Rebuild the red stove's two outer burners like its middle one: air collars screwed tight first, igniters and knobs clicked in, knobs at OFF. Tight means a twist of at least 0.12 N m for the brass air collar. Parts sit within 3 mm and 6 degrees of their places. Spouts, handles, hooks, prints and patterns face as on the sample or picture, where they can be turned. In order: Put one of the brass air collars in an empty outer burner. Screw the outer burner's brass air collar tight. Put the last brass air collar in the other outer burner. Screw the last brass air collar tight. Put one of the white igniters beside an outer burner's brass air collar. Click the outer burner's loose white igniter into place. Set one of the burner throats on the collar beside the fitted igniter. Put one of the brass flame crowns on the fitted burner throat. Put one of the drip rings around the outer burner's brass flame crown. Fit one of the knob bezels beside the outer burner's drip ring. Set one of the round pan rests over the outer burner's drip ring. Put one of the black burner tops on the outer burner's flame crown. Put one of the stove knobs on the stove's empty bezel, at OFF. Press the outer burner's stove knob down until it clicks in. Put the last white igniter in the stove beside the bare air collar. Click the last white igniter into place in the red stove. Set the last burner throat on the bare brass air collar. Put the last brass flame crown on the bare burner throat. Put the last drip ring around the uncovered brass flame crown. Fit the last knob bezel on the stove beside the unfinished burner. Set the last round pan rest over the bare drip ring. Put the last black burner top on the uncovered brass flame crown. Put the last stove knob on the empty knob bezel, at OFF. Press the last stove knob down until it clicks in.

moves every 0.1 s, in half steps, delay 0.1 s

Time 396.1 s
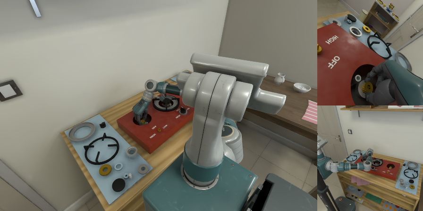C537 R467661429499600499425499434008t508530625i523561625m506545570r490542562l478540556e556613413

Rt510514495
hold
Rt503499499i498502500
Rt502496500i499505500
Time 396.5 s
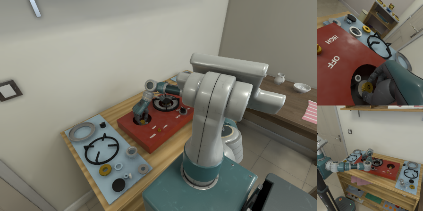C537 R467661429499600499425499434010t516528624i516563625m507545570r490542562l478540556e556613413

Rt500496500
Rt494498500i506502500
Rt487502500i512498500
Rt484507500i515494500
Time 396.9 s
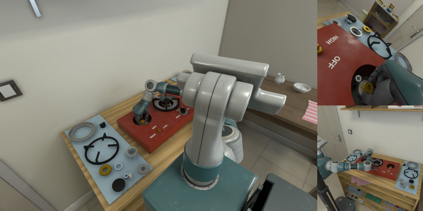C537 R467661429499600499425499434017t516525624i517568625m507545570r490542562l478540556e556613413

Rt488508500i510493500
Rt497510500i502491499
Rt506512499i495489498
Rt510513498i493487496
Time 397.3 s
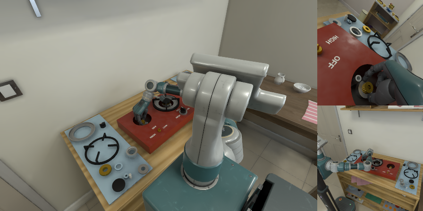C537 R467661429499600499425499434005t500532624i531560625m506545570r490542562l478540556e556613413

Rt512508499i495491497
Ri495492497
Rt512508498i495492496
Rt512510497i494492496
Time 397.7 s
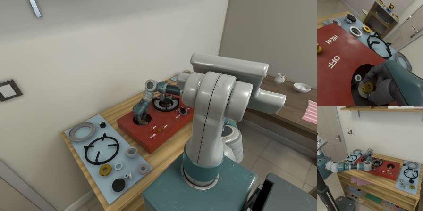C537 R467661429499600499425499434004t504533625i527558625m506545570r490542562l478540556e556613413

Rt512511497i494491496
Rt512511496i493491496
Rt511513496i494489496
Rt511514495
